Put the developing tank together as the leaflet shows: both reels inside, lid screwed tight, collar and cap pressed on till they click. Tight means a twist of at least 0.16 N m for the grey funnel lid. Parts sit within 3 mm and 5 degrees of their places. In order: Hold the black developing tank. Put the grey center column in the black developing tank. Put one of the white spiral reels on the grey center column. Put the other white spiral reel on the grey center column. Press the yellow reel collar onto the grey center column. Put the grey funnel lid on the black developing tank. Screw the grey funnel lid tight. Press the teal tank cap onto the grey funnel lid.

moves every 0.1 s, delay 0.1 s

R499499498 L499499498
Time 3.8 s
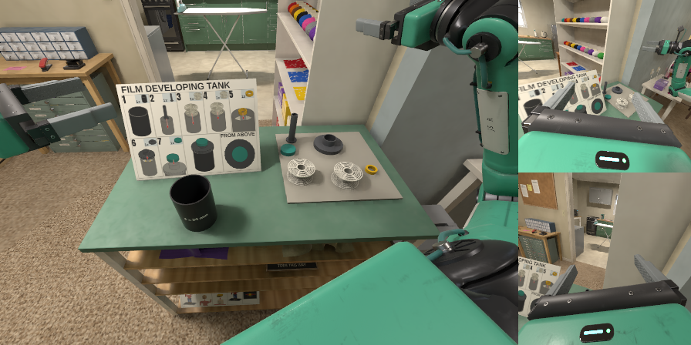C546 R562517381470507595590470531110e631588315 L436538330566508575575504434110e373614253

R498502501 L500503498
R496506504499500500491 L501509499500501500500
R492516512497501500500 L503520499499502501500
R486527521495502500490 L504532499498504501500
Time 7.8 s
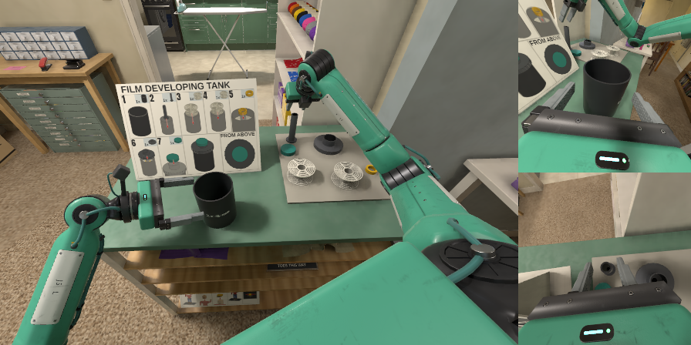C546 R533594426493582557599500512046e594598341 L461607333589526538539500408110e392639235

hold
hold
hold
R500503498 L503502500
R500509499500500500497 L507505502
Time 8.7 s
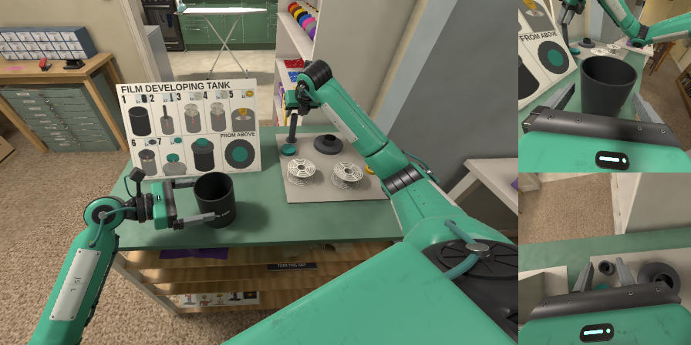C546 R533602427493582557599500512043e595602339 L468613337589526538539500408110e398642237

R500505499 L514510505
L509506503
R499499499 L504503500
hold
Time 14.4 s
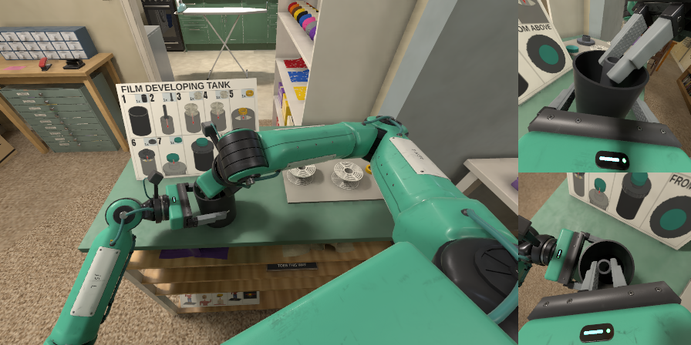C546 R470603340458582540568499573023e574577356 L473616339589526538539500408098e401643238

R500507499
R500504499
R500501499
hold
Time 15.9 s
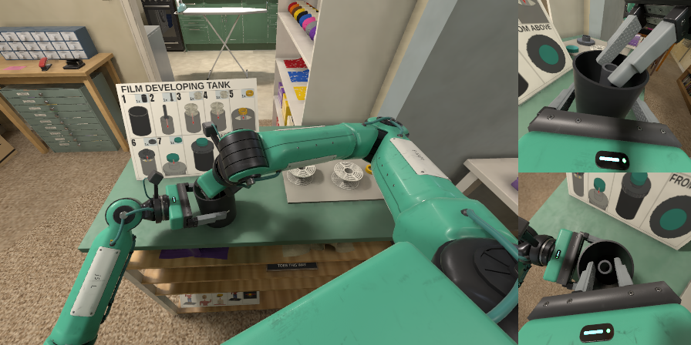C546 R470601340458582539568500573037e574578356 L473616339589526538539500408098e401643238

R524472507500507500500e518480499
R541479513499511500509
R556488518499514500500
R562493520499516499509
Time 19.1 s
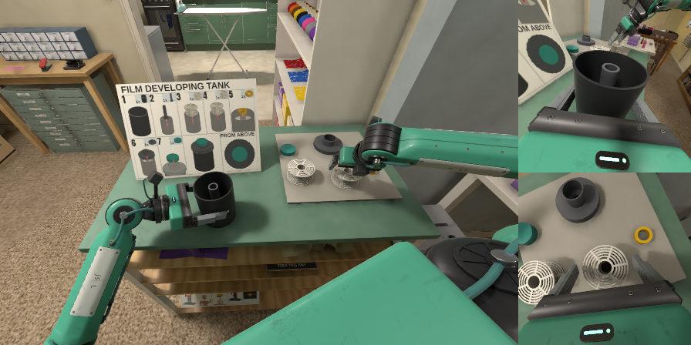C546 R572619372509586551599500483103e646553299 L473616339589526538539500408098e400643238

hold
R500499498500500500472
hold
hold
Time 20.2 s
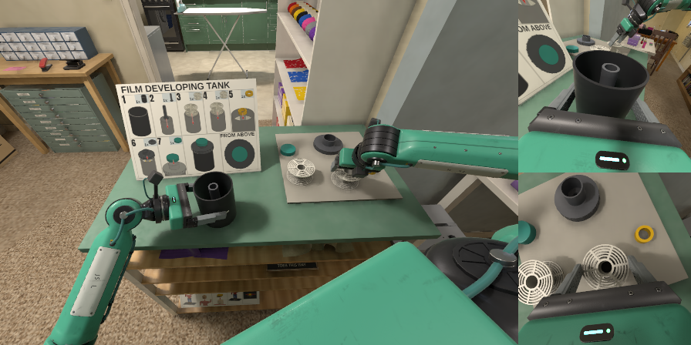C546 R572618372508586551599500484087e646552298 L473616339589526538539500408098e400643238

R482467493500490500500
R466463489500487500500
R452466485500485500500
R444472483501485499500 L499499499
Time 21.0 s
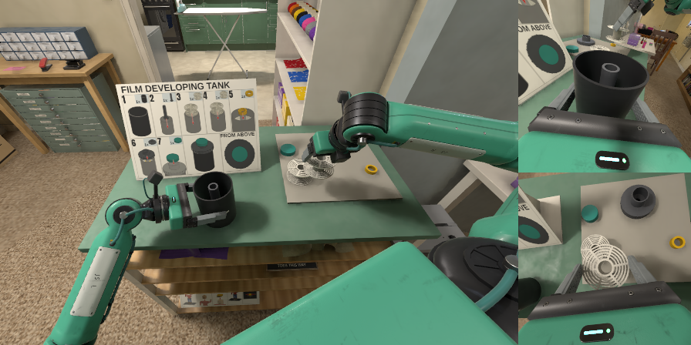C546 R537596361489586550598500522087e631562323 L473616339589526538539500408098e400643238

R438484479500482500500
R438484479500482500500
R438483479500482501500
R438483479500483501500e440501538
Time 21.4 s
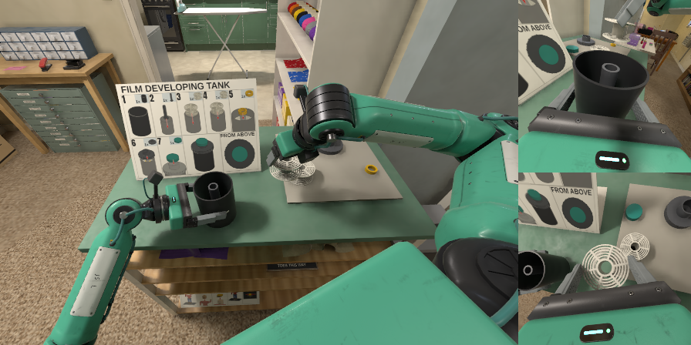C546 R514590354479586546590499543087e615566339 L473616339589526538539500408098e400643238

R439483479501484500500e436496534
R439484479500486500500
R441488479500488500500
R447493481500489501500
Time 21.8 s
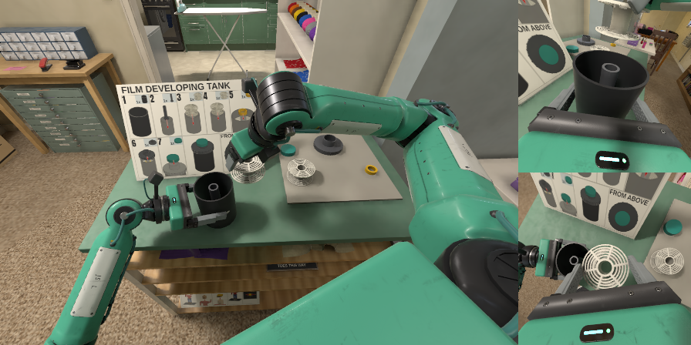C546 R489584346468586540578499562087e588565353 L473616339589526538539500408098e401643238

R457499484500491501500
R473505490500494501500
R487508495
R496506498500499500500
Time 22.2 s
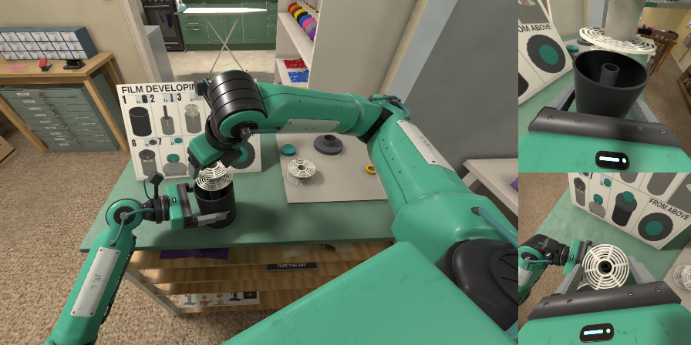C546 R471584340463586536569500572087e570566358 L473616339589526538539500408098e401643238

hold
hold
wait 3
R501499499
hold
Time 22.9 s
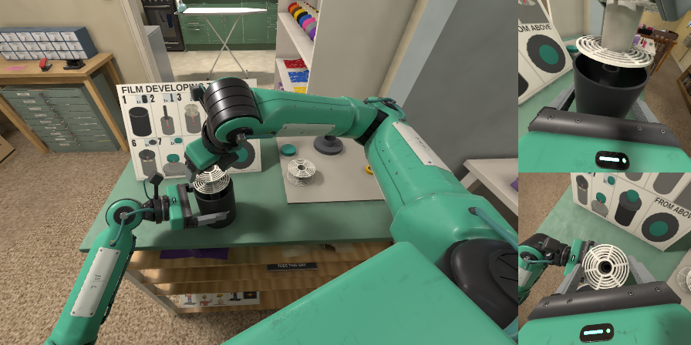C546 R470585340463586535569500573087e569567358 L473616339589526538539500408098e401643238

R501499499
hold
hold
R500505498
R500510498
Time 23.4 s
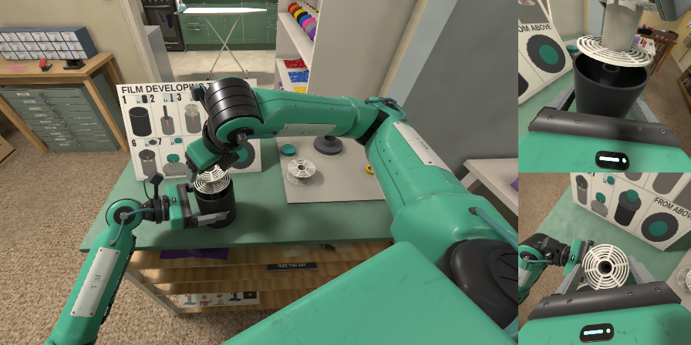C546 R470586340463586535569500573087e569567358 L473616339589526538539500408098e401643238

R500511498
R500507499
R500503499
R500501499
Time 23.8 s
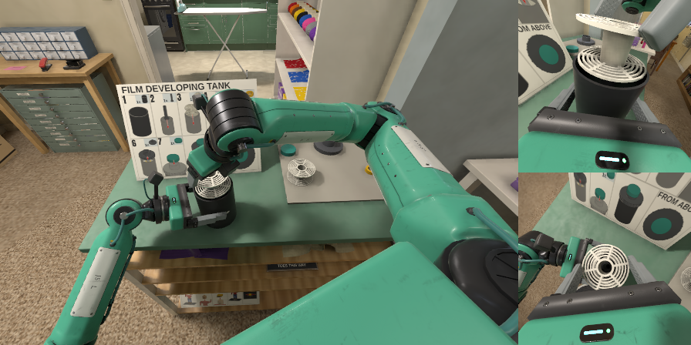C546 R470590340463586535569500573087e570570358 L473616339589526538539500408098e401643238

hold
hold
hold
R501499499500500501500
R501500499498500503500
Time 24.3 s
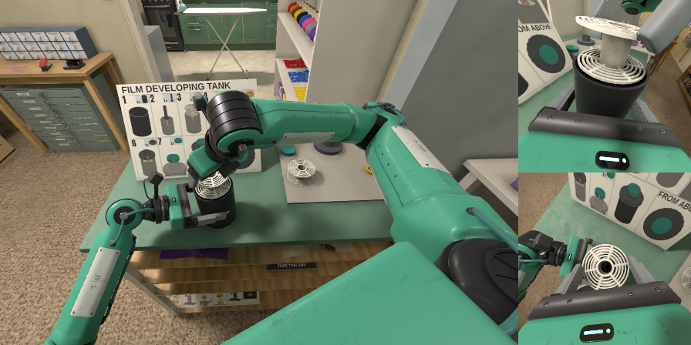C546 R470590340463586535569500573087e570570358 L473616339589526538539500408098e401643238

R501501500496500504500
R501502500495500504500
R501502501495500505500
R502502500496500504500
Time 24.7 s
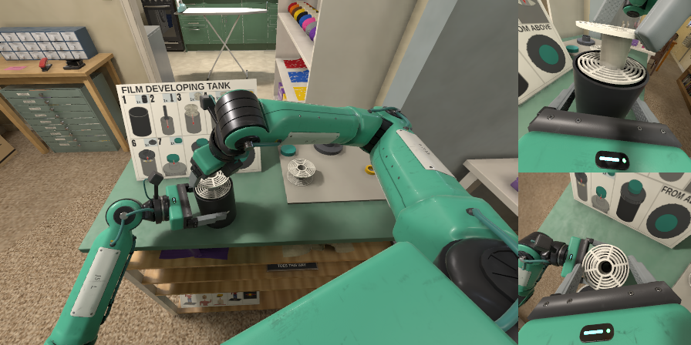C546 R470591341457586530569509572087e575573356 L473616339589526538539500408098e401643238

R501502499
R499501498
R498501497
R499501497502500499500
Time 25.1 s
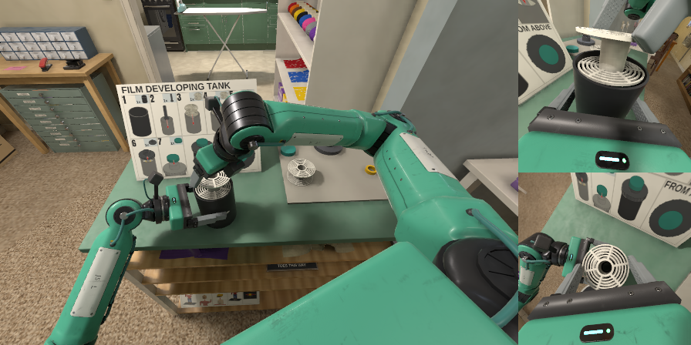C546 R470592341456585528568512572087e576574356 L473616339589526538539500408098e401643238

R499502498503500497500
R499503498504500496500
R499503498504500496500
R499504498505500496500
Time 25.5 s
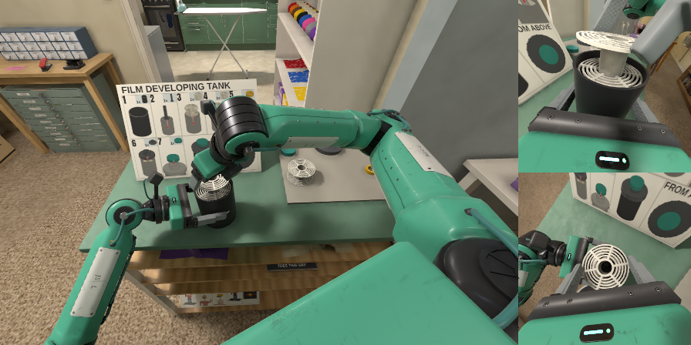C546 R470594340460586532569506572087e574573357 L473616339589526538539500408098e401643238

R499504498504500497500
R499504498502500498500
R500504498e499500500
R500504499e501499500
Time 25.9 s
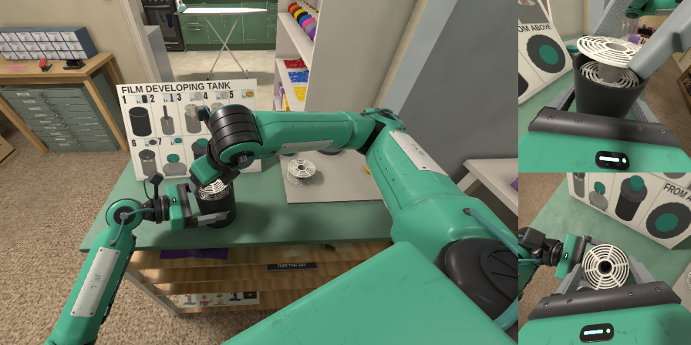C546 R470596340463586535569500573087e570573357 L473616339589526538539500408098e401643238

R500504499
R500504499
R500504499500500500510
R500502499500500500508
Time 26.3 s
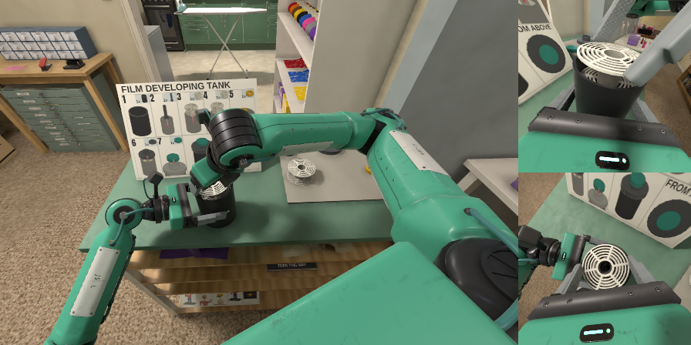C546 R470598340463586535569500573088e571573357 L473616339589526538539500408098e401643238

hold
hold
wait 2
R502493499501501500500
R505487501501502500503
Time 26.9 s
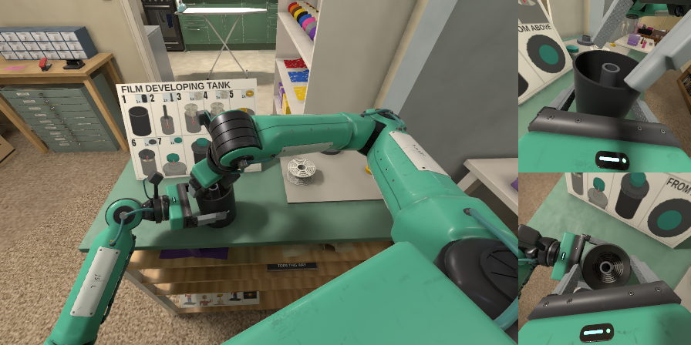C546 R470598340463586535569500572095e571573357 L473616339589526538539500408098e401643238

R516482508500505500500
R530482516500509500500
R545487525500513500500
R555494530500515500500
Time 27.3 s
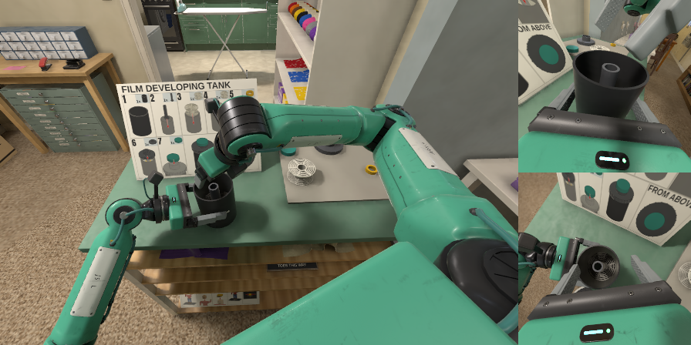C546 R479591345466586539575500566098e582569355 L473616339589526538539500408098e401643238

R559501532500517500500
R559506532500519500504e558495474
R558512532500519500500
R557516531500518500500
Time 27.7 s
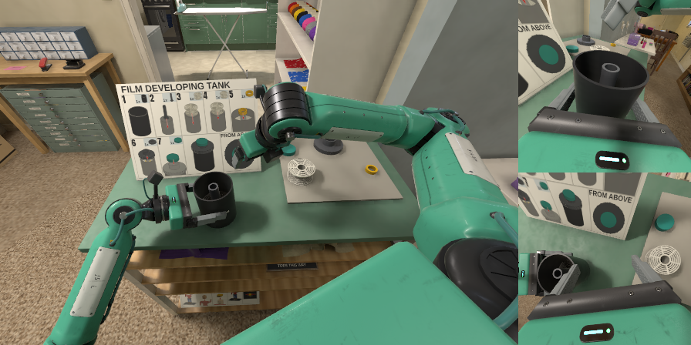C546 R500592357475586545588500548102e601568347 L473616339589526538539500408098e400643238

R556521530500516499500
R554525529500515499500
R547529525501513500500
R538531519501510500503
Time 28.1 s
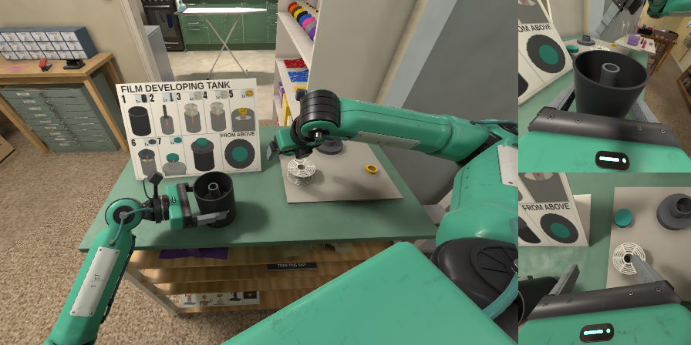C546 R526602371488586550597500523102e625567330 L473616339589526538539500408098e400643238

R524529511
R511523506500502500500
R503513501
R500504499
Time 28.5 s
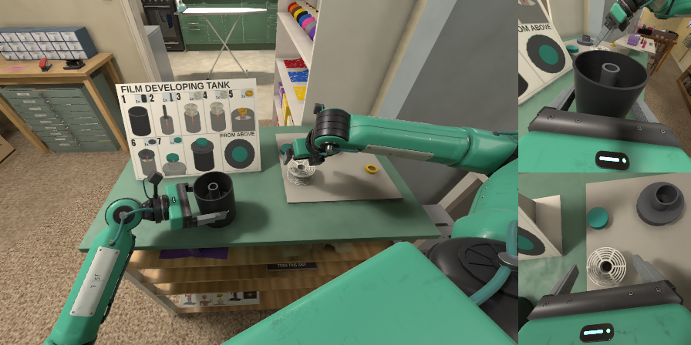C546 R535613376491586551599500516105e629568325 L473616339589526538539500408098e400643238

hold
hold
R499499499
hold
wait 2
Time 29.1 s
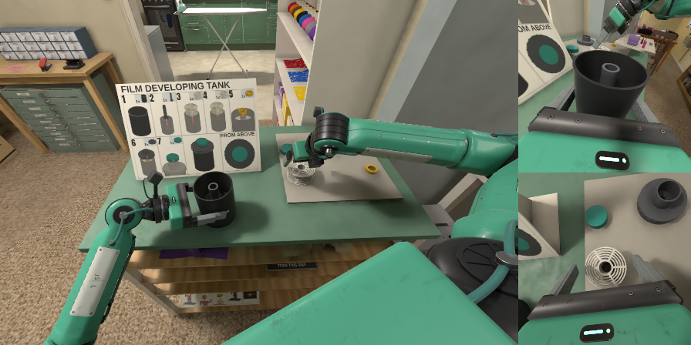C546 R535614376491586551599500516105e629568325 L473616339589526538539500408098e400643238

hold
hold
R499498498
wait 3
R499504499500500500497
R499509498
R500512498
R500510498
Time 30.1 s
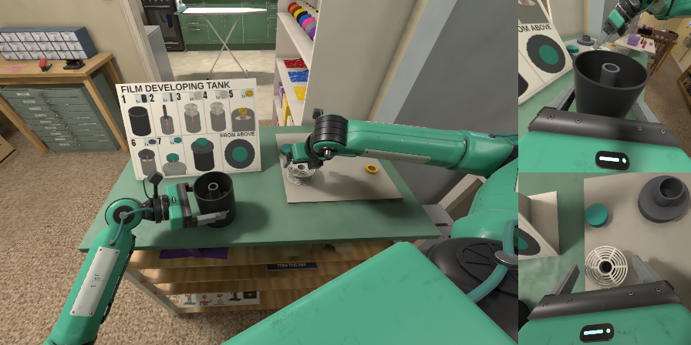C546 R535616376491586551599500516102e629569325 L473616339589526538539500408098e400643238

R499506499
hold
hold
R500499498500500500471
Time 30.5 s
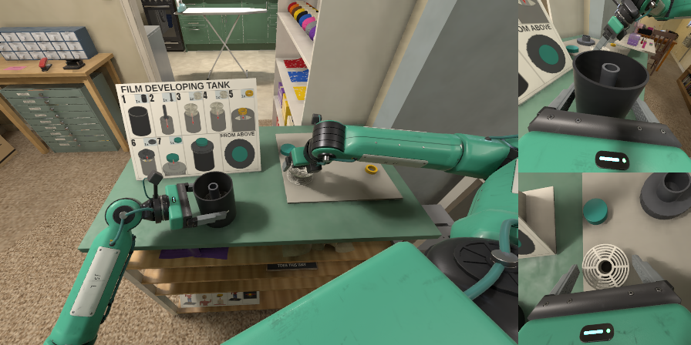C546 R535619376491586551599500516102e629570325 L473616339589526538539500408098e400643238

hold
hold
hold
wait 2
R500492499e498495502
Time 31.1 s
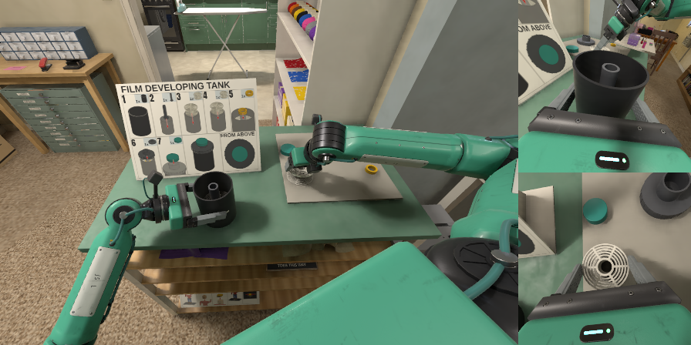C546 R535619376491586551599500516086e629569325 L473616339589526538539500408098e400643238

R499484499501499499500
R495471497501496500500
R489461493500493500500
R478453487500490500500
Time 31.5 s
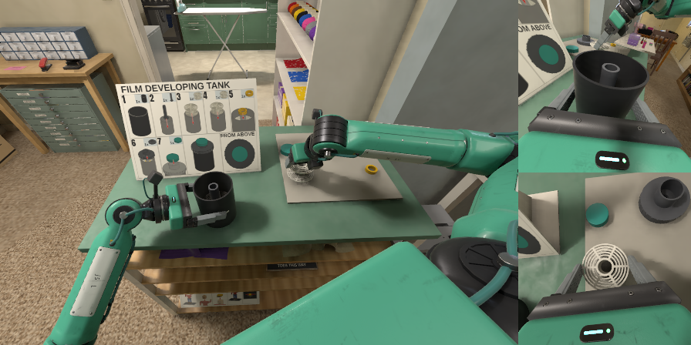C546 R534613376490585551598500519086e629567325 L473616339589526538539500408098e400643238

R466452480500487500500
R456456475500486500500
R451463472500485500500
R447468469500485500500e453497537
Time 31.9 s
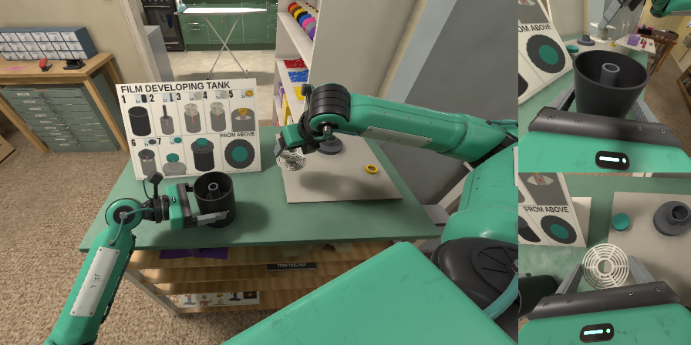C546 R519593367481586548593500537086e617566337 L473616339589526538539500408098e400643238

R446471468500484500500e449493535
R444476467500484500500e445492533
R443481467500484500500
R442486466500485500500
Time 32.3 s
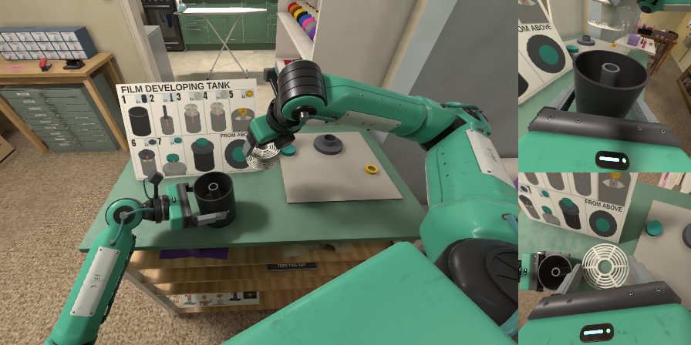C546 R499583356472586543583500555086e601564348 L473616339589526538539500408098e401643238

R443491466500486500500
R451501470500489500500
R462509476500492501500
R477513485
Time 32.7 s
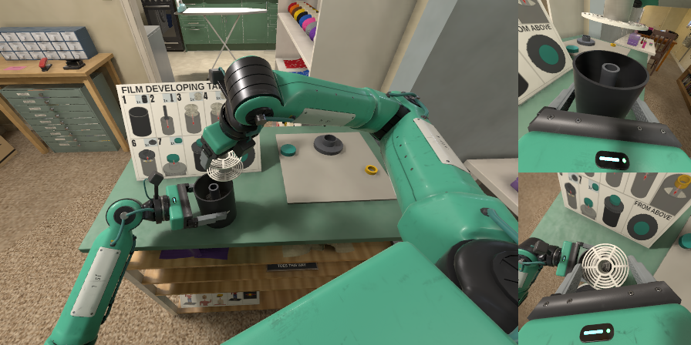C546 R474581342464586536570499571086e572564358 L473616339589526538539500408098e401643238

R491512493
R499507498
hold
R500500499
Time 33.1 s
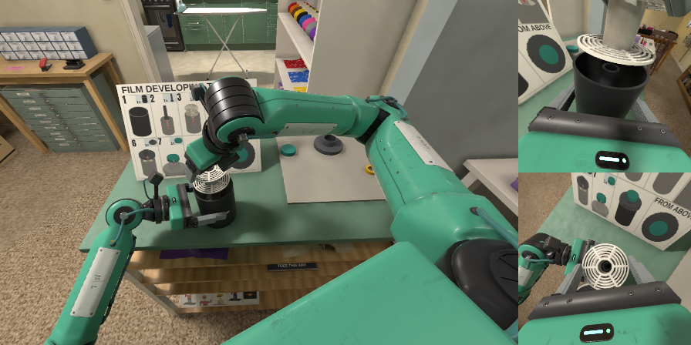C546 R470585339462586535569500573086e569566358 L473616339589526538539500408098e401643238

hold
R500500499
R500504499
R500510499
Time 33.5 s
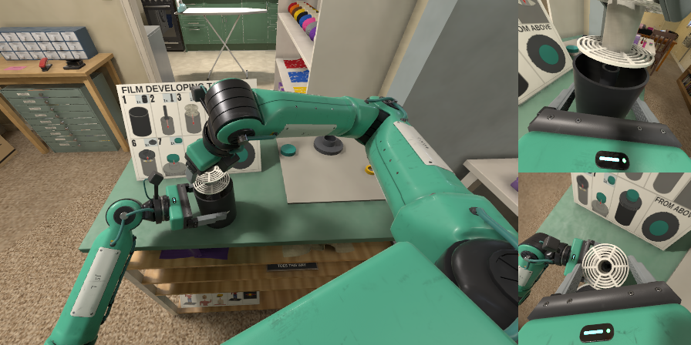C546 R470586340462586535569500573086e569566358 L473616339589526538539500408098e401643238

R500511499
R500508499
hold
R500501499
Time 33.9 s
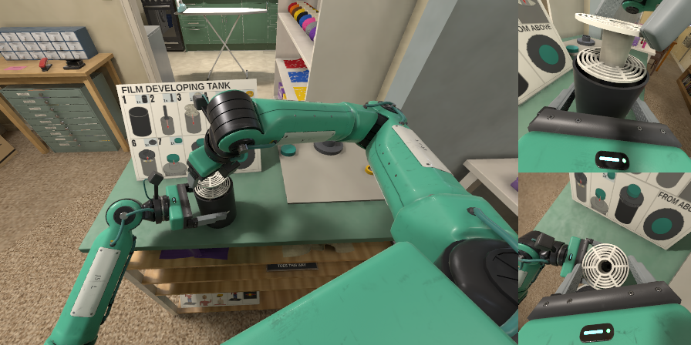C546 R470590340462586535569500573086e570569358 L473616339589526538539500408098e401643238

hold
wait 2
R501499499
R502500499498500502500
R502501500496500504500
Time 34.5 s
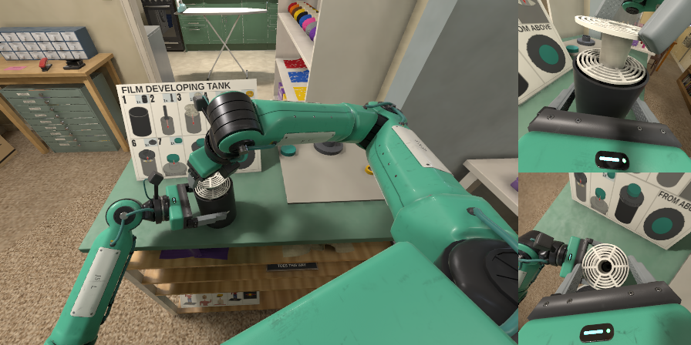C546 R470590340463586535569500573086e570569358 L473616339589526538539500408098e401643238

R502502501495500505500
R502502501495500505500
R501502500496500504500
R500502499
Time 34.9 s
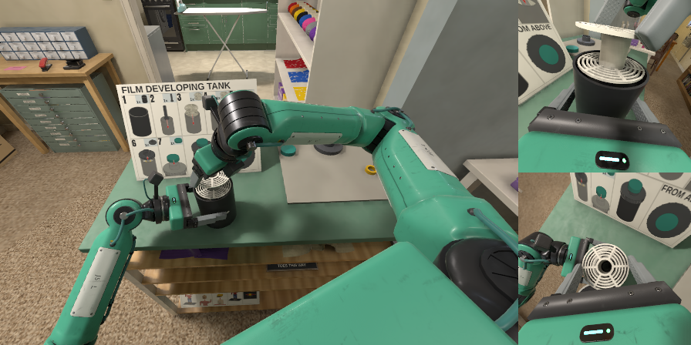C546 R471591340457585530569509572086e576572356 L473616339589526538539500408098e401643238

R499501498
R498500497
R499501497502500499500
R499502498503500497500
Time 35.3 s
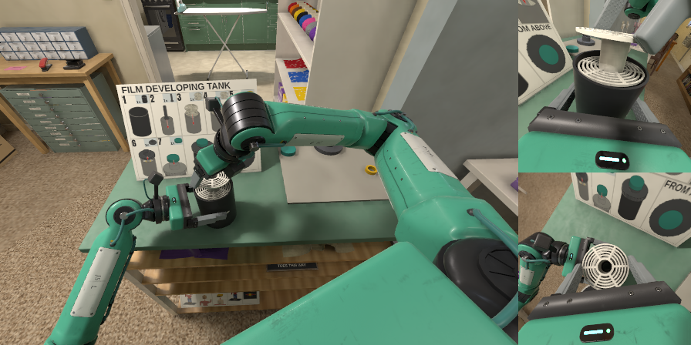C546 R471592340456585528568512572086e576573356 L473616339589526538539500408098e401643238

R499503498504500496500
R499504498504500496500
R499504498504500496500
R499504498504500497500
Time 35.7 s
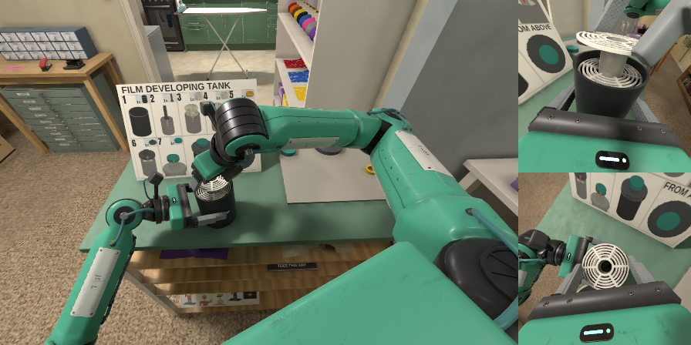C546 R470594340460586533569505573086e573573357 L473616339589526538539500408098e401643238

R500504498
R500504498501500499500e500499501
R500504499
R500504499
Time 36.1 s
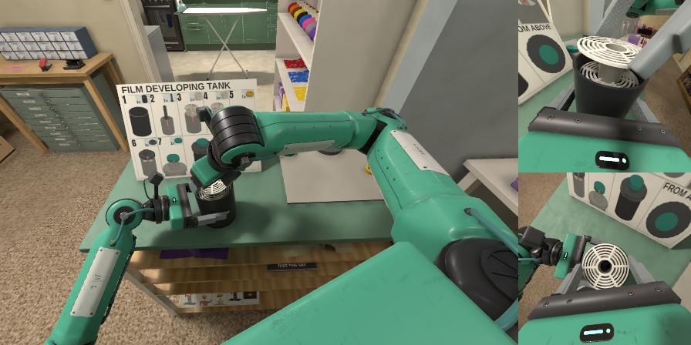C546 R470596340462586536569500573086e571572357 L473616339589526538539500408098e401643238

R500504499
R500504499500500500510
R500502499500500500509
hold
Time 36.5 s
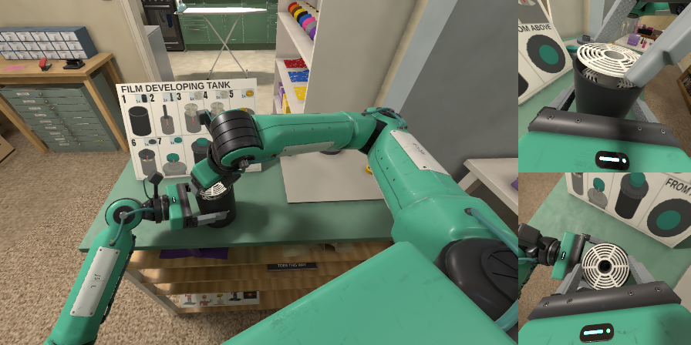C546 R470597340463586535569500573088e571573357 L473616339589526538539500408098e401643238

hold
hold
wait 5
R503494500500501500500
R507488501500504500495
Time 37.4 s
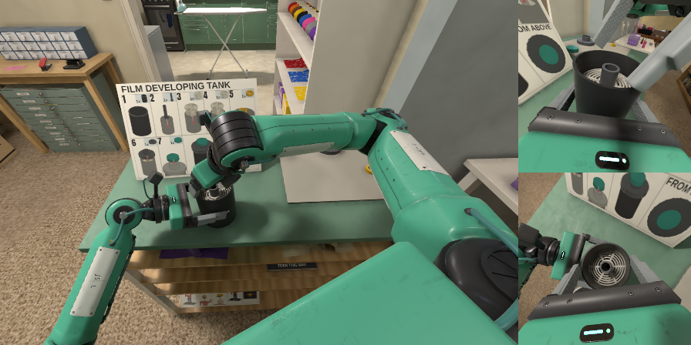C546 R470598340463586535569500573095e572572357 L473616339589526538539500408098e401643238

R521484506501507500500
R536485512501509500495
R552489517500511500500
R561494520500513500496
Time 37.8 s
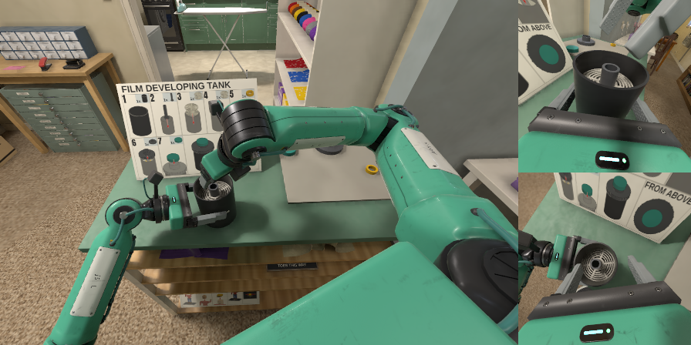C546 R479592343466586539575499566087e579570356 L473616339589526538539500408098e401643238

R565498521500515500500e568492472
R565500522500517500495e565492467
R565501522500519500500e562491462
R565504521500519500496e558490457
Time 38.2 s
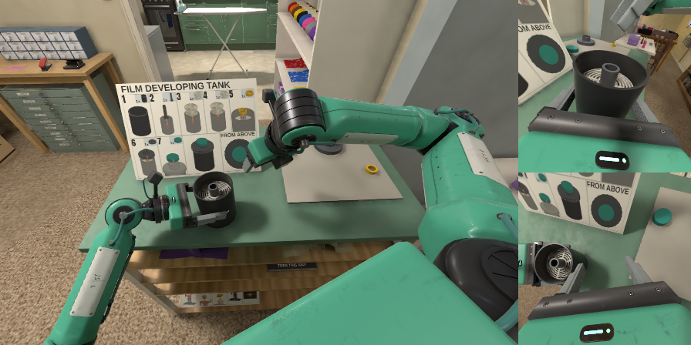C546 R508591353476585546589500546078e612566341 L473616339589526538539500408098e400642238

R565505521501520500500
R565507521501520499496
R565509521500519499500
R564511520500519500496
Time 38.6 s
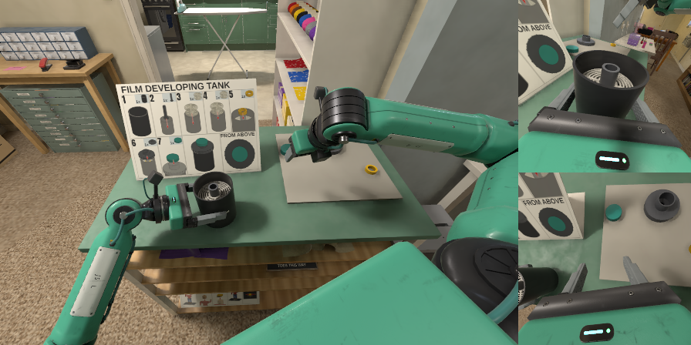C546 R535594362490585551598500519070e633561320 L473616339589526538539500408098e400643238

R564512520501519500500
R564513520501518499496
R563515520500517499500
R562517519500516500496
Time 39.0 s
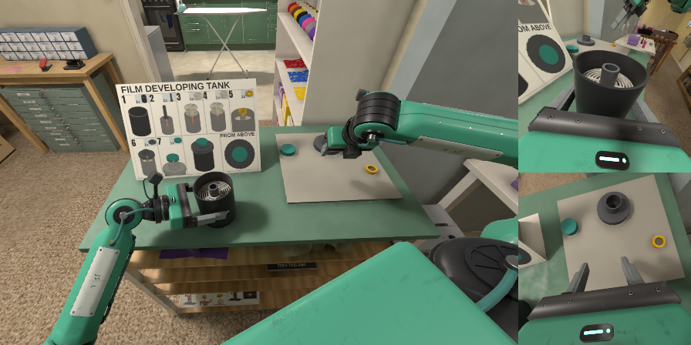C546 R563600371504585552600500493062e645554301 L473616339589526538539500408098e400643238

R562519519501515500500e512488469
R560521518501514500497
R552526516501511500500
R543531512500509500500
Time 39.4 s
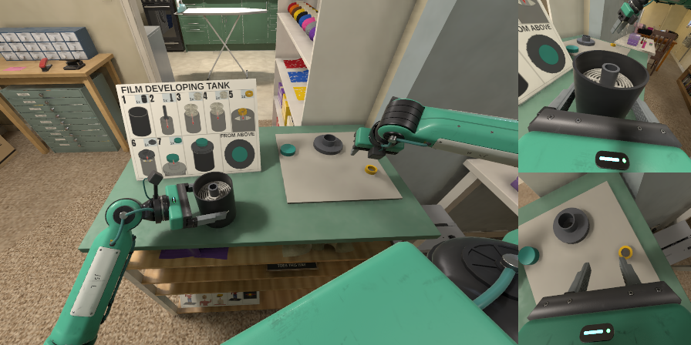C546 R588609379514585551596500472055e649549290 L473616339589526538539500408098e400643238

R526529507500505499500
R512524502500502499500
R503514500
R500504499
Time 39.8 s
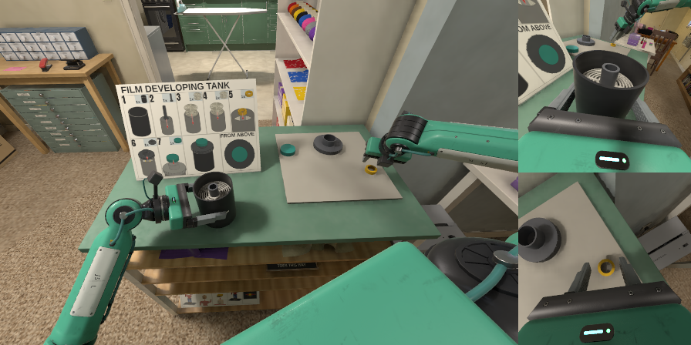C546 R598621382518585550594500466055e649548290 L473616339589526538539500408098e400643238

hold
hold
R499499499
hold
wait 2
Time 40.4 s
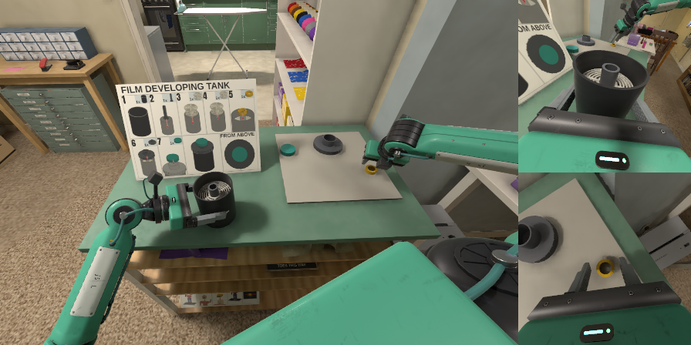C546 R598622382518585550594500466055e649549290 L473616339589526538539500408098e400643238

hold
R499498498
hold
R499498499
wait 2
R500503499500500500497
R500508499
R500511499
